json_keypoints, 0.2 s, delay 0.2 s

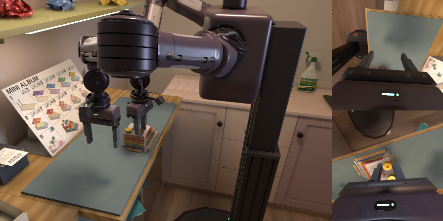R 344 80 108, 0 0 -100, 22 98 0, 33. L 402 270 167, 0 0 -100, 100 -2 0, 80. Base. Camera 68 868 615, 20 -87 -46, -97 -23 2
{"right": {"points": [343.5, 79.8, 227.5, 338.1, 53.9, 107.5, 349.7, 106.1, 107.6]}, "left": {"points": [402.4, 269.8, 287.3, 452.1, 269.1, 167.2, 352.3, 270.8, 167.4]}, "base": [0.0, 0.0, 0.000]}

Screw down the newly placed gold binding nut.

{"right": {"points": [344.3, 79.3, 228.1, 341.0, 59.9, 108.1, 348.0, 98.9, 108.2]}, "left": {"points": [402.2, 270.0, 287.2, 451.9, 269.2, 167.1, 352.2, 270.9, 167.3]}, "base": [0.0, 0.1, 0.000]}
